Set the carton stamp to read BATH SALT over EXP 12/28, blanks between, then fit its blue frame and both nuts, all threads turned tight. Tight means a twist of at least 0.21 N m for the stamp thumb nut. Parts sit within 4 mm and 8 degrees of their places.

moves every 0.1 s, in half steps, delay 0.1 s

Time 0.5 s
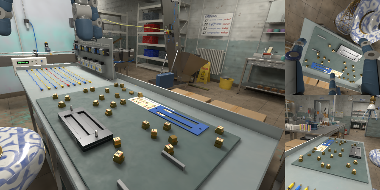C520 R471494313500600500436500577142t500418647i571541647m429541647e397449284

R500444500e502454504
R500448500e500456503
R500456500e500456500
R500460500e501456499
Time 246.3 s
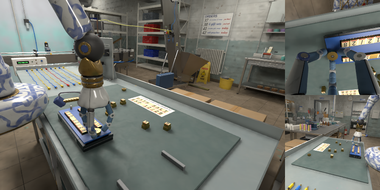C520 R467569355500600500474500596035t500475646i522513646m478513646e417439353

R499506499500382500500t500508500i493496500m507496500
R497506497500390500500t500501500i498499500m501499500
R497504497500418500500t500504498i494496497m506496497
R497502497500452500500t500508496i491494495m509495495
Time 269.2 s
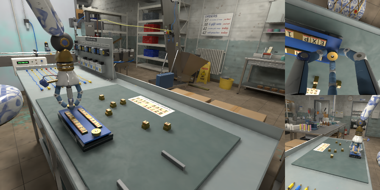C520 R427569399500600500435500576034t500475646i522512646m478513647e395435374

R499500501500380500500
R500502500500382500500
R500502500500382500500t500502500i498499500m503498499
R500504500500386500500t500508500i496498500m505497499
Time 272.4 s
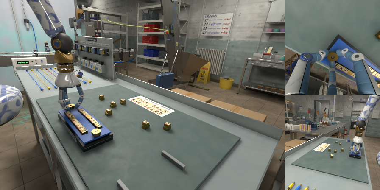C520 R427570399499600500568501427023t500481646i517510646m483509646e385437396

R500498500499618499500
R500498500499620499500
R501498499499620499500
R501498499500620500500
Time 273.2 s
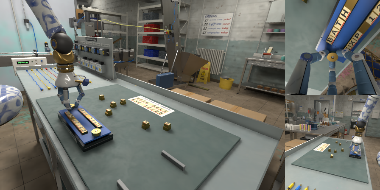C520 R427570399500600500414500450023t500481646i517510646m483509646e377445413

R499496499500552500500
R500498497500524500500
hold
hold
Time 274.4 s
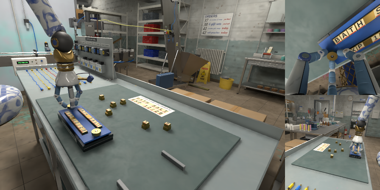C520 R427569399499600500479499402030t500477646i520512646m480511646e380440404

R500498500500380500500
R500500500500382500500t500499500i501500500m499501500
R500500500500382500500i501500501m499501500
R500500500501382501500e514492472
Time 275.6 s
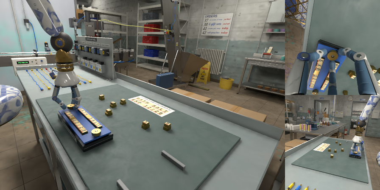C520 R427569399500600500570500571034t500475646i522512647m478512647e389435385

R500500500501382501500
R499500499501382501500
R500500500500382500500
R500500500500382500500
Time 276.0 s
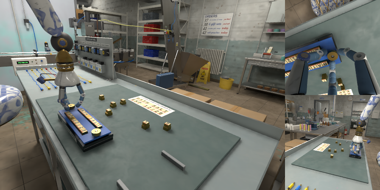C520 R427569399500600500493500600034t500475646i522512647m478512647e392435379

R500500500500382500500
R500500500500382500500
R499500501500382500500
R500500500500382500500
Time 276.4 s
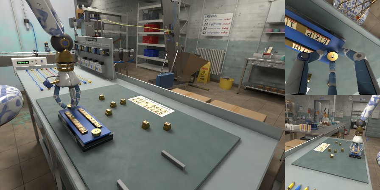C520 R427569399500600500420500560034t500475646i522512647m478512647e396436373

R500502500500382500500
R499504499500382500500t500502500i497499500m502499500
R499504499500384500500t500508500i495498500m504498500
R500502500500392500500t500505500i495497500m504498500
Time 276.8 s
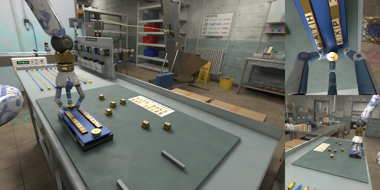C520 R427570399500600500402500479030t500477647i520512647m479512647e399437366

R500502500500418500500t500499500i495497500m504498500e511506486
R499502501500450500500t500499500i498498500m504498500
R499500501500490500500t500504498i497498498m504498498
R500500500500526500500t500509497i492495495m508496496
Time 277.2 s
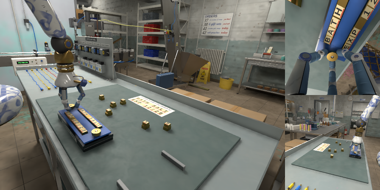C520 R427570399500600500418500443026t500477647i518511648m482510647e401438364

R500500500500566500500t500510496i489493494m509495495
R500500500500596500500t500508497
R500498500500612500500t500509497i489494495m509494495
R501498499500618500500t500510496i488494494m510493495
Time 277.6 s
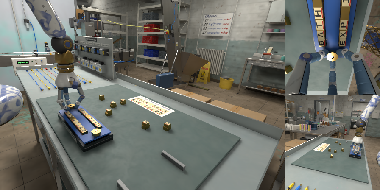C520 R427570399500600500400500501024t500480646i517510646m483510646e399437369

R501498499500618500500t500511496i486493494m512493494
R500498500500618500500i486492493m513492493
R499498499500620500500
R499498499500620500500t500511495
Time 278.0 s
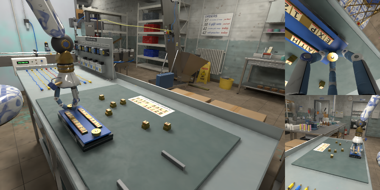C520 R427570399500600500435500576023t500480646i516511646m483510646e396436375

R499498499500618500500
R499498499500618500500
R500498500500620500500
R500498500500620500500
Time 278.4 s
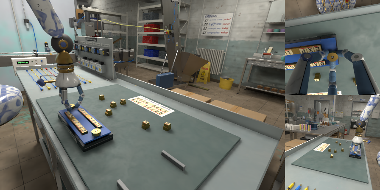C520 R427570399500600500515500599023t500481646i516511646m483510646e393436381

R499498499500618500500
R499498499500618500500
R500498500500618500500
R500498500500620500500
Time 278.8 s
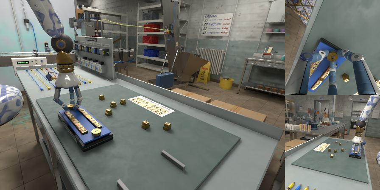C520 R427570399500600500585500553023t500481646i516511646m483510646e390436386

R500498500500618500500
R500498500500618500500
R500498500500618500500
R500498500500618500500e479506538
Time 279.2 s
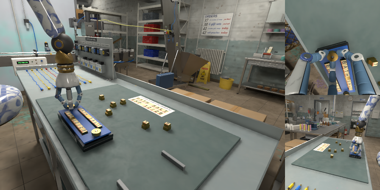C520 R427570399499600500596501472023t500481646i516511646m483510646e387437393

R500498500499618499500
R500498500499620499500
R500498500499620499500
R500498500501618499500
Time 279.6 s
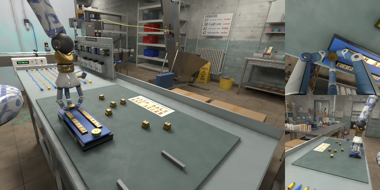C520 R427570399499600500541500409023t500480646i516511646m483510646e383439401

R500498500501618499500
R500498500500618500500
R500498500500618500500
R500498500500618500500
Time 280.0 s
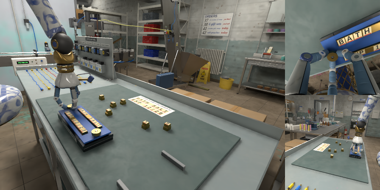C520 R427570399500600500459500409023t500481646i516511646m483510646e380442408

R500498500500616500500
R501498499499608499500
R501498499499582499500
R500498500500552500500
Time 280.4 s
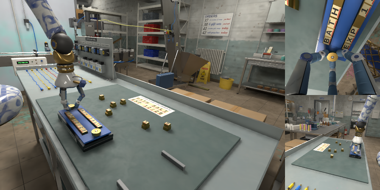C520 R427570399500600500408500461023t500481646i516511646m483510646e376446415

R501498499500526500500t500509496i489493495m511493495
Rt500510496i487492494m512493494
Rt500508497i491494496m509495496
Ri489493495m511494495
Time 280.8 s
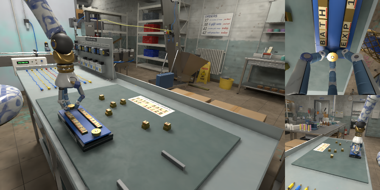C520 R427570399500600500404500472024t500481646i516511647m483511646e375447416

R500498500500498500500t500506498i493495497m507496497
R500496500500486500500t500502499i498498499m503498499
R501496499500466500500t500499500i501500500m499500500
R501494499500434500500i501500500m499501500
R499494499499404501500t500498500i502500500m499501500
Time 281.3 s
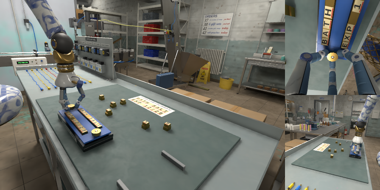C520 R427570399500600500414500449027t500479647i518513647m481511647e376445413

R499496499499388501500t500498499i502500499m498501499
R500498500500384500500t500497499i503501499m497502499
R500498500501380501500t500497500
R500500500501380501500t500498500i503501500m499501500
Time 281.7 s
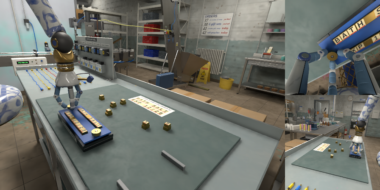C520 R427569399500600500469500405032t500476646i520513646m479512646e379441407

R500500500500380500500
R500500500500380500500i501500500
R500498500500382500500
R500500500500382500500e512492473
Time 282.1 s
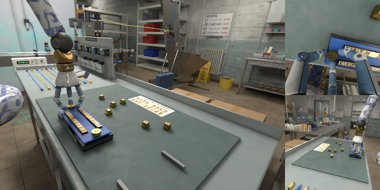C520 R427569399500600500561500421034t500475646i522513646m478513646e384437397

R500500500499382501500
R500500500499380501500
R500500500500380500500
R500498500500382500500
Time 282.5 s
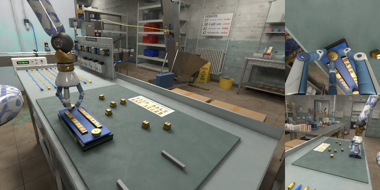C520 R427569399500600500600500494034t500475646i522513646m478513646e387436392

R500498500500382500500
R500500500499382501500
R499500499499380501500
R500500500501380501500
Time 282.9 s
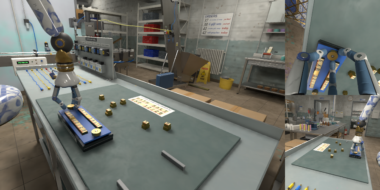C520 R427569399500600499570500572034t500475646i522513646m478513646e389435386

R500500500501380501500
R500500500500382500500
R500500500500382500500
R500500500500382500500
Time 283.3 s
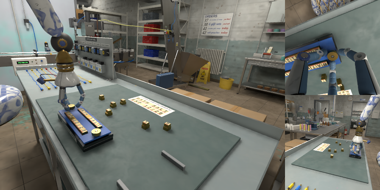C520 R427569399500600500491500600034t500475646i522513646m478513646e393435379

R500502500500382500500
R500502500500382500500t500502500i498498500m501499500
R500504500500384500500t500507500i493495500m506496500
R500504500500390500500t500501500i499499500m501499500
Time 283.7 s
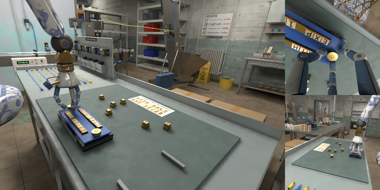C520 R427570399500600500419500559030t500477646i520512647m480512646e396436373

R500502500500418500500t500504499i494496498m506496498
R500500500500450500500t500501500i497498499m502499500
R500500500500490500500t500506498i492495496m507496497
R500500500500526500500t500507497i490493495m509496496
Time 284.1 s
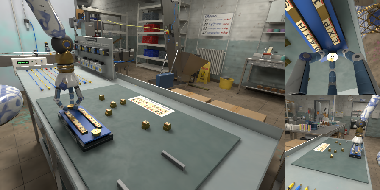C520 R427570399500600500403500524025t500479646i517511646m482510646e398437370

R500500500500566500500
R500500500500596500500m507495497
R500498500500612500500t500507497i490494495m507494496
R500498500500618500500t500508497i488493495m508493496e481496537
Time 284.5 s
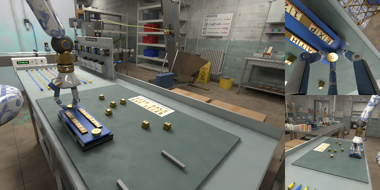C520 R427570399500600500426500567024t500480646i517510646m484511645e397436373

R500500500500620500500t500509497i487492494m510492495
R500498500500620500500t500509496
R501498499500620500500t500510496
R500500497500618500500
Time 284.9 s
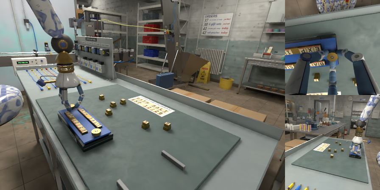C520 R427570399500600500513500599023t500480646i517510646m484510645e393436381

R499500499500618500500
R499498499500620500500
R500498500500620500500
R500500500500618500500
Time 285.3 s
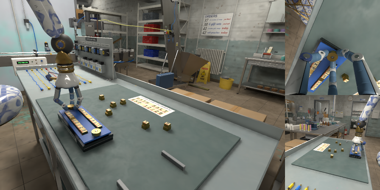C520 R427570399500600500584500554023t500480646i517510646m484511646e390436387

R499500499500618500500i487493493m510491494
R499498499500618500500
R500498500500620500500
R500498500500620500500
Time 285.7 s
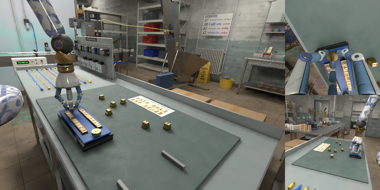C520 R427570399500600500599500483023t500480646i517510646m484510646e387437392

R499498499500620500500
R499500499500618500500
R500498500499618499500
R500498500499618499500
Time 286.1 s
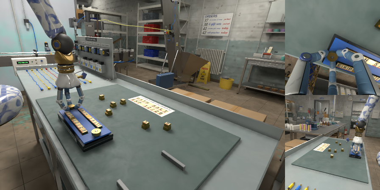C520 R427571399500600500542500409023t500480646i517510646m483510645e383439401

R500498500500620500500
R500498500500620500500e478518543
R500498500500620500500
R500498500499618499500
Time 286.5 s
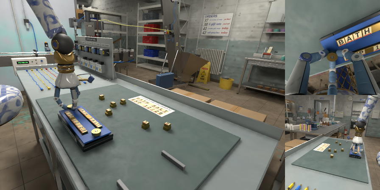C520 R427571399499600500459500409023t500480646i517510646m483510646e379443409

R500498500499616499500
R500498500499608499500
R500498500501582499500
R500498500501552499500m509491495
